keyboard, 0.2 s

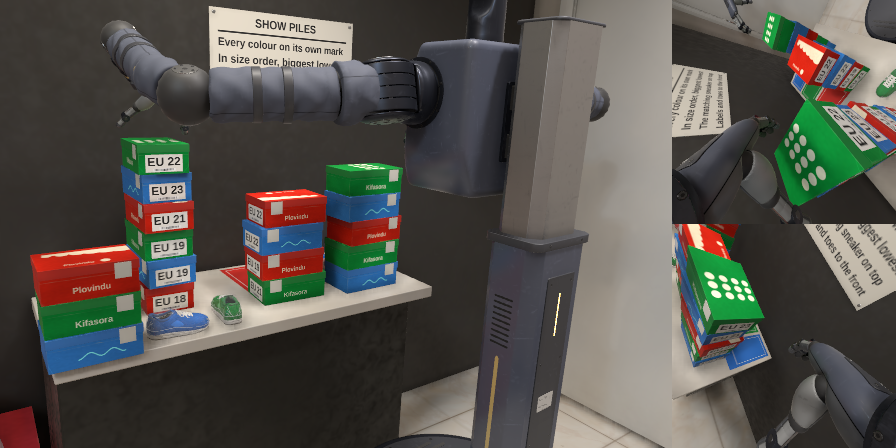R 277 142 1538, 5 99 12, -93 0 38, 96, tips 15 -25 116, 21 118 116, 4 120 117, -12 119 113, -27 112 96. L -413 90 1244, -39 82 40, -81 -10 -58, 96, tips 15 25 116, 21 -119 116, 4 -119 117, -12 -120 114, -28 -116 93. Base. Camera 508, 1 23 97, 100 -4 0

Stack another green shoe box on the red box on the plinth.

L> f1
